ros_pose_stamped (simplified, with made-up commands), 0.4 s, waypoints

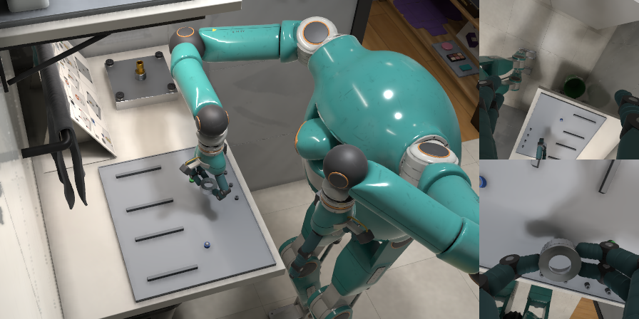R 390 -91 68, 0 0 -100, 28 -96 1, 34, tips 0 -26 129, 12 25 130, -12 25 130. L 339 320 319, -1 0 -100, 96 26 -1, 126, tips 0 75 145, 12 -74 147, -12 -74 147. Base. Camera 849 885 1350, -33 -59 -74, -90 42 6
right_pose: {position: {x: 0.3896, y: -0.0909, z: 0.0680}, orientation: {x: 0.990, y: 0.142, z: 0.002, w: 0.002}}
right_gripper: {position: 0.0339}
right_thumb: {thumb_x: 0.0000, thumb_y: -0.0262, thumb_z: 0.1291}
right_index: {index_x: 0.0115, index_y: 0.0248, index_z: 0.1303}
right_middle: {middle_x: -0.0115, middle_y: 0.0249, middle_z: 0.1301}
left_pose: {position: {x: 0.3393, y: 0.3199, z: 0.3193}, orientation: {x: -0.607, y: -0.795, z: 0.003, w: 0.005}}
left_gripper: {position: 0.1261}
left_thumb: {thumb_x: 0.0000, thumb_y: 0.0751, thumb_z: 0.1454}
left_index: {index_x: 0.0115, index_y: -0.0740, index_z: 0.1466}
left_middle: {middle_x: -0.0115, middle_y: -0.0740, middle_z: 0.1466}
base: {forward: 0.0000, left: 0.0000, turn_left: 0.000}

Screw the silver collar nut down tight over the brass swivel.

right_pose: {position: {x: 0.3906, y: -0.2571, z: 0.0933}, orientation: {x: 0.950, y: 0.312, z: 0.000, w: 0.003}}
right_gripper: {position: 0.0195}
right_thumb: {thumb_x: 0.0000, thumb_y: -0.0200, thumb_z: 0.1259}
right_index: {index_x: 0.0115, index_y: 0.0183, index_z: 0.1282}
right_middle: {middle_x: -0.0115, middle_y: 0.0184, middle_z: 0.1280}
left_pose: {position: {x: 0.3392, y: 0.3198, z: 0.3194}, orientation: {x: -0.607, y: -0.795, z: 0.002, w: 0.005}}
base: {forward: 0.0000, left: 0.0001, turn_left: 0.000}
